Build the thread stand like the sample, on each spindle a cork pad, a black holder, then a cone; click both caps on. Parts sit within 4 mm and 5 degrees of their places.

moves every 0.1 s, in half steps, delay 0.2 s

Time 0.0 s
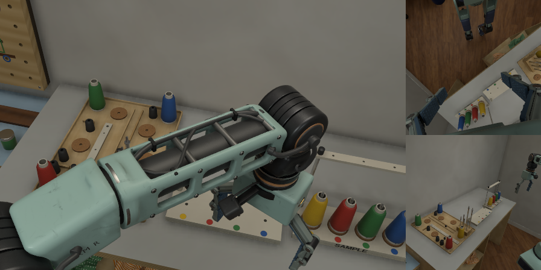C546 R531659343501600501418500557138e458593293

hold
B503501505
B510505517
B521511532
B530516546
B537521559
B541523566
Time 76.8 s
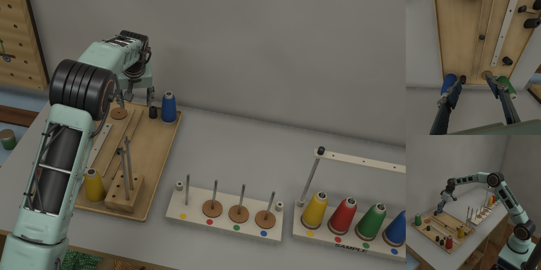C546 R456721496492594533403500476069e454624390

R453538554506466503500
R455544552506468503500
R460554547504472502500
R466560541504476502500
R480552526504486502500
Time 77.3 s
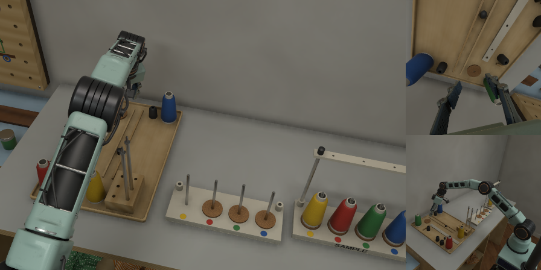C546 R443731510480592532415500447069e455644403

R491536511
R498516504502498500500
hold
hold
hold
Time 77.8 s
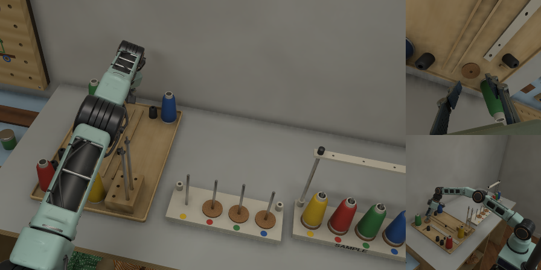C546 R438743516475592531423500437069e453660409

hold
hold
R504514498
R506528497
R506534497
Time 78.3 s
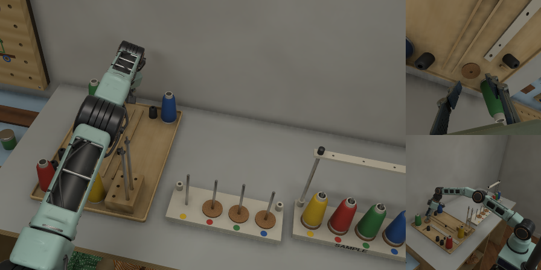C546 R438743516475592531423500437069e453660409

R502526498
R500518500
R500510502
hold
hold
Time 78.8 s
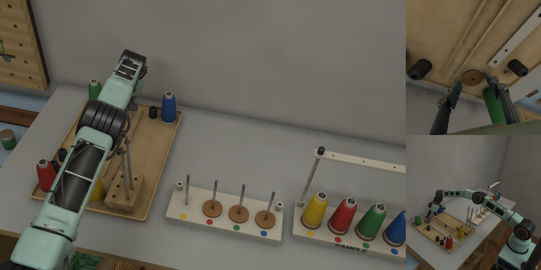C546 R439750516474592531423500437069e454663409

R500500498500500500480
hold
hold
hold
hold
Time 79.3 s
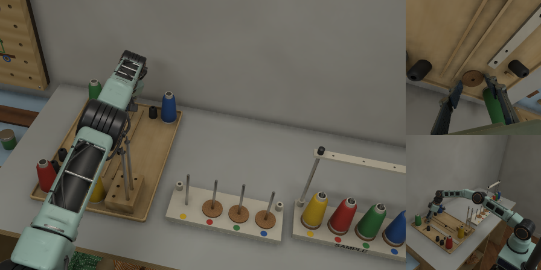C546 R439750516474592531423500437058e454663409

R498506500
hold
hold
R498484500
R502460496
R514440479500504500500
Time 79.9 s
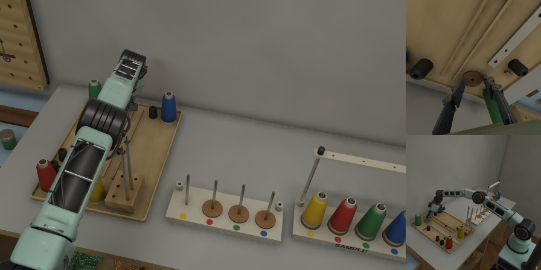C546 R439749516475592531423500437053e454663409

R521442468
R514466479
hold
R498504502
hold
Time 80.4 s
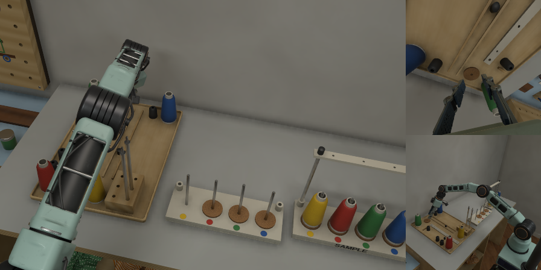C546 R442737511475591532421501438049e457650404

hold
R500490502
R498476504500500500512
R493476513
R490490527500498500515
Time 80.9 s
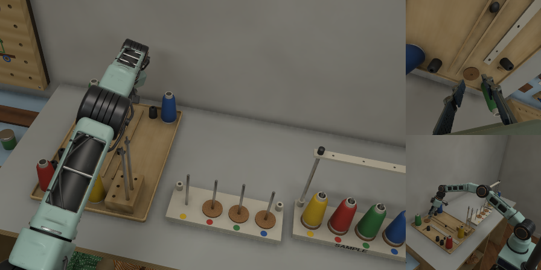C546 R442737512475592532422500438049e457650404

R490516527
R492538519
R495542510
R500534504
R500518502
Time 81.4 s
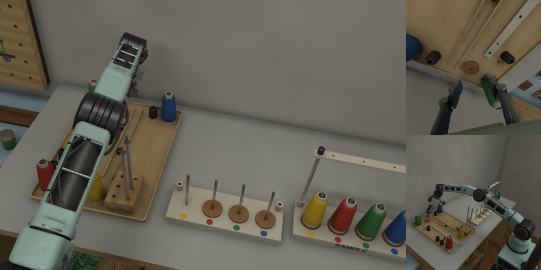C546 R439737517475592531422500437065e453659408

hold
R500502500
hold
hold
hold
hold
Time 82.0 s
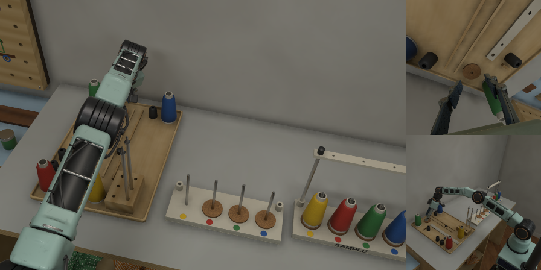C546 R439742517475592531422500437065e453662409

R500500502
hold
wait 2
R500510500
R500522500
R500528500
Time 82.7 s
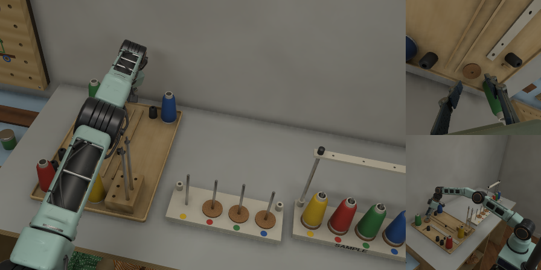C546 R439743517475592531422500437065e453662409

R500524500
R500522500
R500520500
hold
R500502500
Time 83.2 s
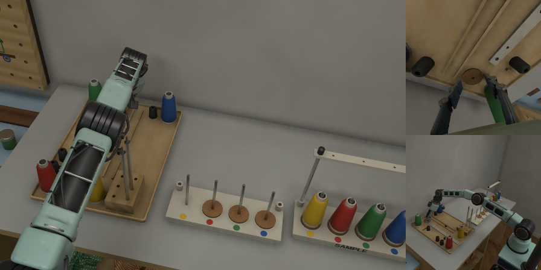C546 R439749517475592531422500437065e453665410

hold
hold
R500500500500500500484
hold
hold
hold
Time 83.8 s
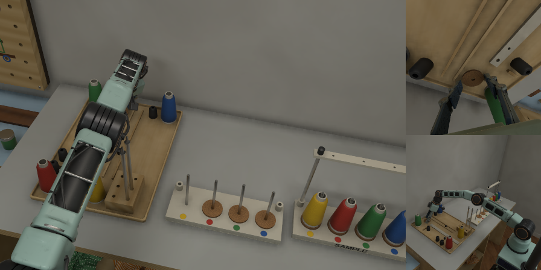C546 R439750517475592531422500437062e453666410

hold
hold
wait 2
R500480500
R502456496
R516432477500502500500
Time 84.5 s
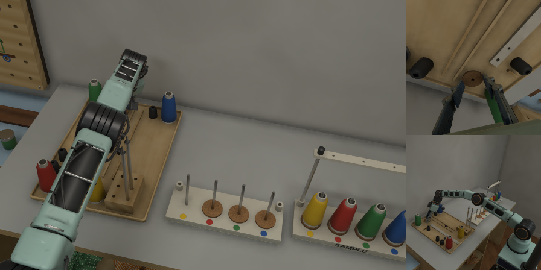C546 R439750517475592532422500437054e453666410

R530426456500506500500
R541432441500508502500
R544446431498508502500
R551456424498508500500
R555458416498508500500
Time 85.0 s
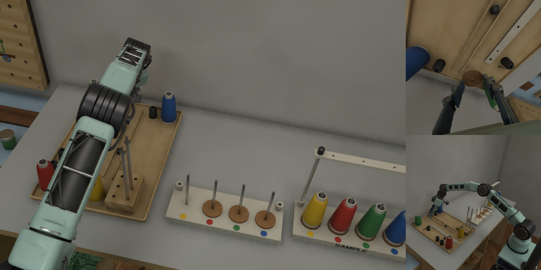C546 R445734509476591533420501441054e459645402

R557460415498510500500
R557460415498510500500
R555458414498510502500
R555458416498510502500
R559460415498510500500
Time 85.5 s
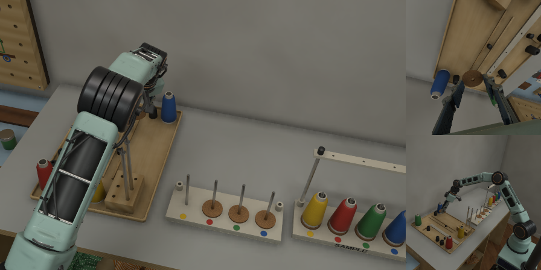C546 R462721485480591536414501449054e468618379

R557458415498510500500
R557458417498510502500
R557460417498510502500
R557460417498510500500
R557458415498510500500
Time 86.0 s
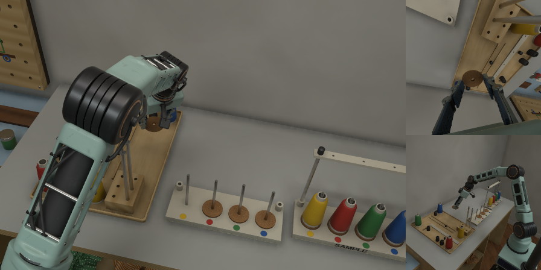C546 R476711464483591538410501457054e469607362

R555462418498510500500
R555470424498510500500
R552488426498510500500
R544508435498508502500
R527522460
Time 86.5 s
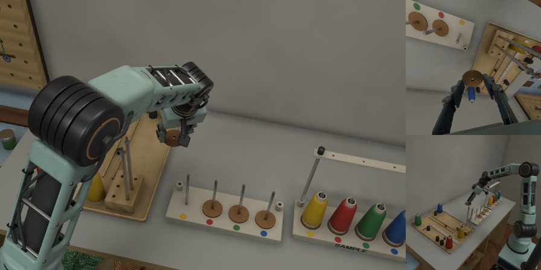C546 R492700442487591539406501467054e464598345

R513528483500502500500
R504522496
R500506500
hold
hold
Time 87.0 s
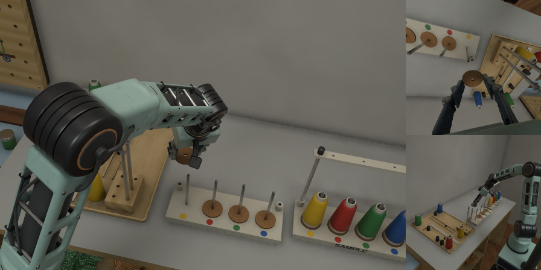C546 R499705432488591539404500471054e465597341

R505504484
R509508467
R512514459
R511522463
R508530477
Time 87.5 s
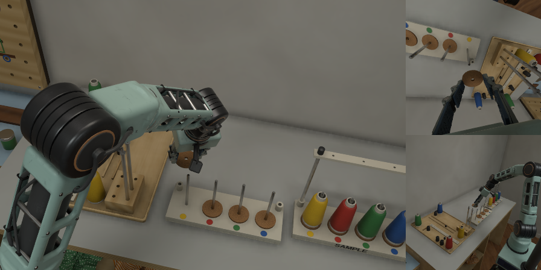C546 R500706428488591539404500471054e464597340

R503532490
R500526498
R500520498
R500508500
R500502500
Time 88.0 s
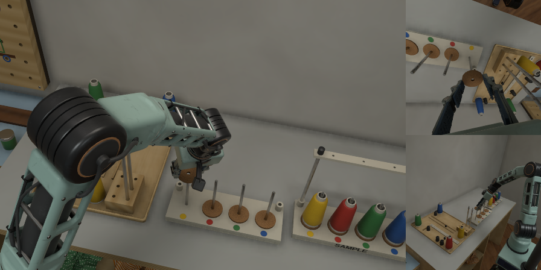C546 R502713423488591539404500471054e467597339

hold
hold
R500516500
R500534502
R500548502
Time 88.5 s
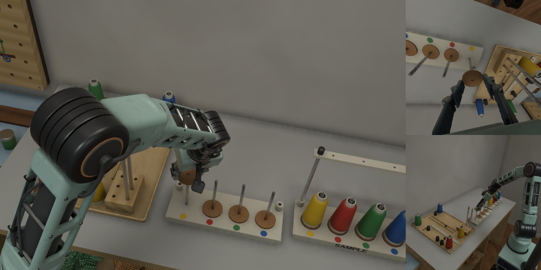C546 R502714423488591539404500471054e467598339

R500550500
R500560500
R500566500
R500570500
R500566500
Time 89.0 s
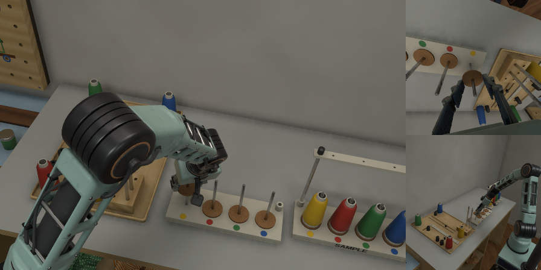C546 R502729423488591539404500470054e475602343

R500556500
R500540500
R498528498
R498520500500500500512
R500510500
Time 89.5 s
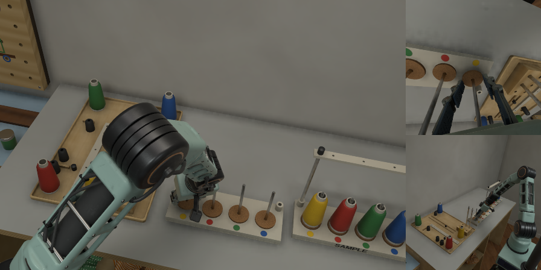C546 R502744423488591539404500471054e486610347

hold
hold
R500500500
hold
hold
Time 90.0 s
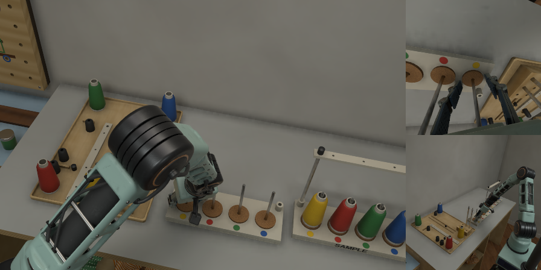C546 R501746423488591539404500471066e488611348

hold
R500478502
R497456510498502500500
R485448533496504498500
R473452560494508497497
R465466579492510497500
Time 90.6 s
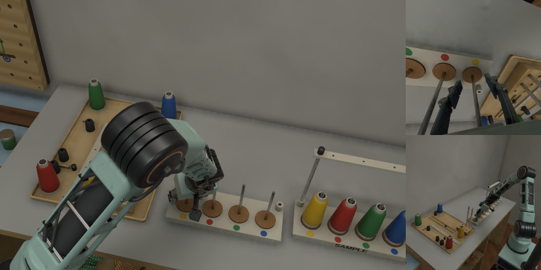C546 R501741424488592539404500471066e484609348

R463484585492512497497
R460496593492514497500
R458500597492514499500
R452500596492514499500
R448500592492514497495
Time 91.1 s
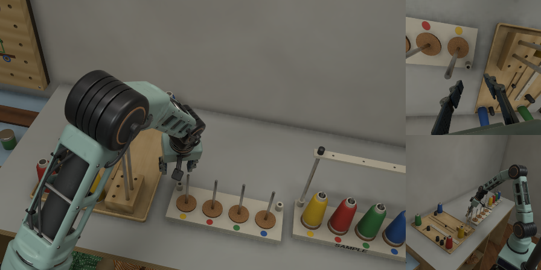C546 R492733445494594533402500481060e470607363

R440500589492516497500
R432500587490516497500
R427500578490516499500
R420500571492516499496
R415502561492514499500
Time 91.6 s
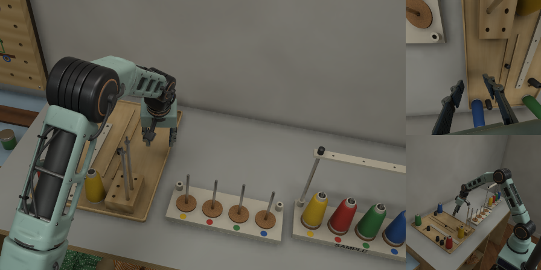C546 R476733470499597525400500494055e455616382

R405500556492514499500
R402500548492516499500
R398500540492516499496
R401500532492514501500
R403500532494512501500
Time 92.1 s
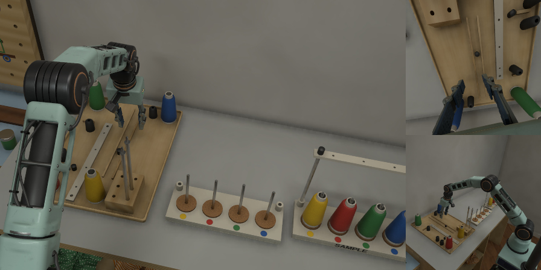C546 R451733486502599516400500509051e439628395

R417502527494510501500
R430502522496510502497
R440506519496508502500
R446510518496506502500
R459516515498506502500
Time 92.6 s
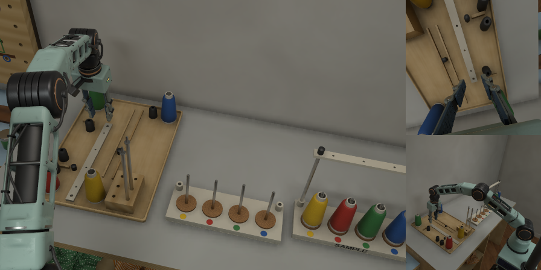C546 R427734493503600509402501520044e427640402

R473520510498504502500
R490514503
hold
R500498500
hold
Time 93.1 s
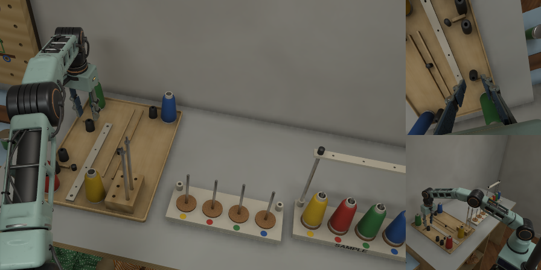C546 R418737496502600506403501524044e423650406

R500502500
R500514500
R500526500
R500536500
R498536498
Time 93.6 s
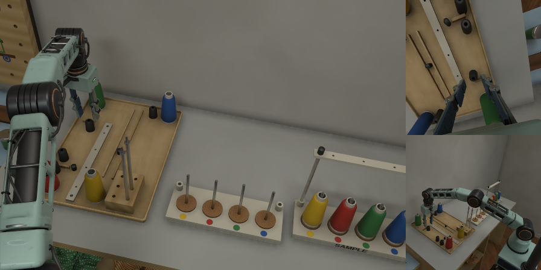C546 R417738496502600506403500524044e423650406

R498534498
R500526500
R502514500
hold
hold
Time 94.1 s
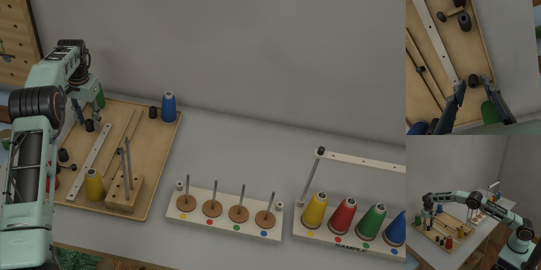C546 R417748496502600506403500524044e423653408

R500500500500500500460
R500500500500500500460
R500500500500500500460
R500500500500500500463
hold
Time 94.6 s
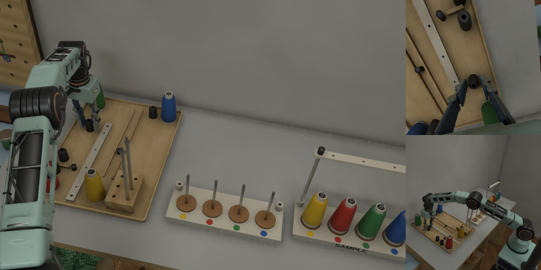C546 R417748496502600506403500524031e423653408

hold
hold
hold
R500478500
R504456498
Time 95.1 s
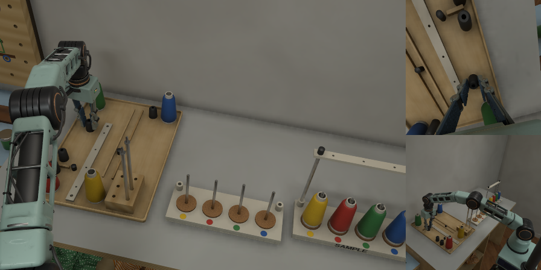C546 R417748496502600506403500524027e423653408

R523440486
R546436474
R563442465
R574454456
R578468452
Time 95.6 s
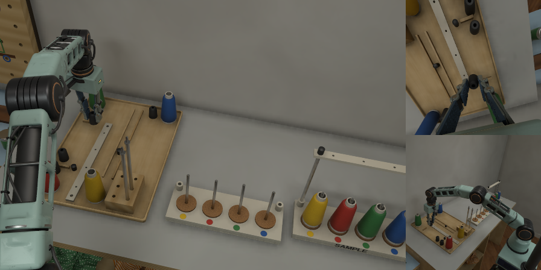C546 R424734492502600507403500524027e425643404

R584472451
R589472449
R589472449
R589474449
R589474449500498500500
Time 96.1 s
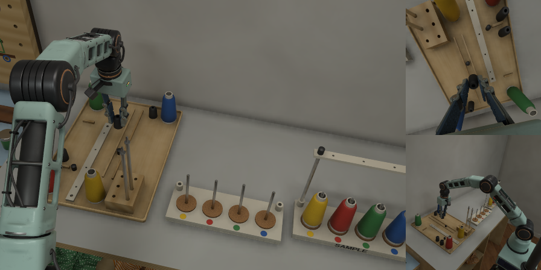C546 R447726479502600507403500524027e435626394

R591472447
R591472447
R591472447
R589474449
R591472447
